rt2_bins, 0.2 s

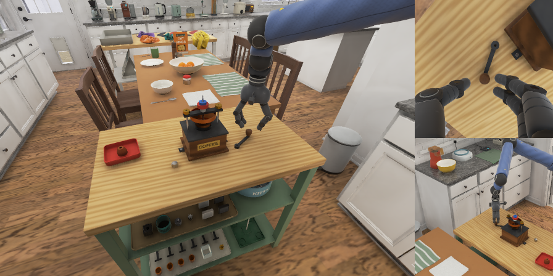R 806 -219 74, -1 0 -100, 48 88 -1, 49, tips 0 -40 177, 15 32 178, -15 31 178. Base. Head -3 38. Camera 143 -9 525, 79 -3 -62, -4 -100 0

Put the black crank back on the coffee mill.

0 128 128 127 129 129 129 178 128 128 128 128 129 128 128 129 128 128 128 128 128 128
